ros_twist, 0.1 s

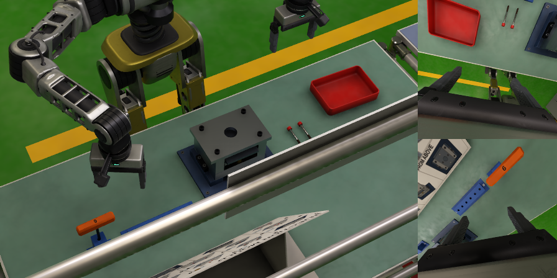R 512 -386 1119, 0 1 -100, -58 -81 0, 87. L 371 224 1131, 0 0 -100, -11 -99 0, 110. Base. Camera 1295 -699 2374, -49 35 -80, 56 83 2

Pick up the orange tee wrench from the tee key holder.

right_twist: {linear: {x: 0.056, y: -0.217, z: 0.005}, angular: {x: -0.02, y: 0.01, z: 1.09}}
right_gripper: {position: 0.099}
left_twist: {linear: {x: 0.000, y: 0.000, z: 0.000}, angular: {x: 0.00, y: 0.00, z: 0.00}}
left_gripper: {position: 0.110}
cmd_vel: {linear: {x: 0.000, y: 0.000}, angular: {z: 0.00}}
